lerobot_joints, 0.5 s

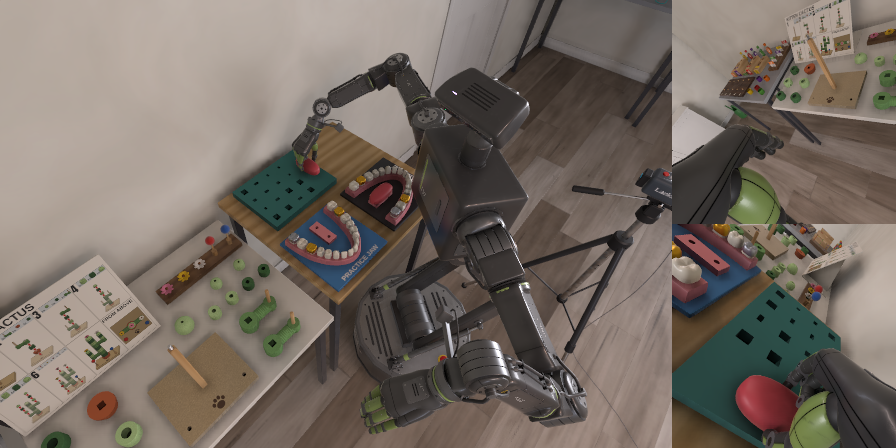R joints 70 92 -95 96 122 -39 -56, 385 -459 49, 0 1 -100, 78 62 0, 29, tips 15 16 124, 15 77 125, 6 44 70, -10 40 62, -21 40 56. L joints -23 77 68 112 87 -99 10, 333 486 328, 0 0 -100, -100 0 0, 96, tips 15 12 123, 21 -106 124, 4 -106 125, -13 -107 122, -28 -104 102. Torso joints 410. Base. Camera 487 647 1124, -12 -59 -80, -98 18 1
{"right_j1.pos": 70.3, "right_j2.pos": 92.5, "right_j3.pos": -94.6, "right_j4.pos": 96.1, "right_j5.pos": 121.9, "right_j6.pos": -38.9, "right_j7.pos": -55.8, "right_grip.pos": 31, "right_thumb_x.pos": 15.1, "right_thumb_y.pos": 16.0, "right_thumb_z.pos": 124.1, "right_index_x.pos": 14.6, "right_index_y.pos": 77.1, "right_index_z.pos": 125.3, "right_middle_x.pos": 6.3, "right_middle_y.pos": 43.8, "right_middle_z.pos": 70.3, "right_ring_x.pos": -9.8, "right_ring_y.pos": 40.1, "right_ring_z.pos": 62.3, "right_little_x.pos": -20.9, "right_little_y.pos": 39.8, "right_little_z.pos": 56.1, "left_j1.pos": -23.2, "left_j2.pos": 76.7, "left_j3.pos": 67.8, "left_j4.pos": 112.5, "left_j5.pos": 86.5, "left_j6.pos": -98.9, "left_j7.pos": 10.2, "left_grip.pos": 100, "left_thumb_x.pos": 15.0, "left_thumb_y.pos": 12.0, "left_thumb_z.pos": 123.1, "left_index_x.pos": 21.1, "left_index_y.pos": -105.6, "left_index_z.pos": 124.2, "left_middle_x.pos": 4.0, "left_middle_y.pos": -106.2, "left_middle_z.pos": 125.3, "left_ring_x.pos": -12.6, "left_ring_y.pos": -106.9, "left_ring_z.pos": 121.5, "left_little_x.pos": -28.2, "left_little_y.pos": -104.4, "left_little_z.pos": 102.2, "t1.pos": 409.9, "forward.pos": 0.0, "left.pos": 0.0, "turn_left.pos": 0.0}

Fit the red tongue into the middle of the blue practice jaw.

{"right_j1.pos": 71.2, "right_j2.pos": 93.5, "right_j3.pos": -92.8, "right_j4.pos": 97.3, "right_j5.pos": 120.4, "right_j6.pos": -41.2, "right_j7.pos": -53.5, "right_grip.pos": 15, "right_thumb_x.pos": 15.2, "right_thumb_y.pos": 29.6, "right_thumb_z.pos": 122.2, "right_index_x.pos": 16.0, "right_index_y.pos": 63.3, "right_index_z.pos": 123.4, "right_middle_x.pos": 6.3, "right_middle_y.pos": 43.8, "right_middle_z.pos": 64.9, "right_ring_x.pos": -9.7, "right_ring_y.pos": 41.0, "right_ring_z.pos": 57.2, "right_little_x.pos": -21.2, "right_little_y.pos": 40.8, "right_little_z.pos": 52.6, "left_j1.pos": -23.2, "left_j2.pos": 76.6, "left_j3.pos": 67.9, "left_j4.pos": 112.5, "left_j5.pos": 86.5, "left_j6.pos": -99.0, "left_j7.pos": 10.2, "left_grip.pos": 100, "left_thumb_x.pos": 15.0, "left_thumb_y.pos": 12.0, "left_thumb_z.pos": 123.1, "left_index_x.pos": 21.1, "left_index_y.pos": -105.6, "left_index_z.pos": 124.2, "left_middle_x.pos": 4.0, "left_middle_y.pos": -106.2, "left_middle_z.pos": 125.3, "left_ring_x.pos": -12.6, "left_ring_y.pos": -106.9, "left_ring_z.pos": 121.5, "left_little_x.pos": -28.2, "left_little_y.pos": -104.4, "left_little_z.pos": 102.2, "t1.pos": 409.9, "forward.pos": 0.0, "left.pos": 0.0, "turn_left.pos": 0.0}
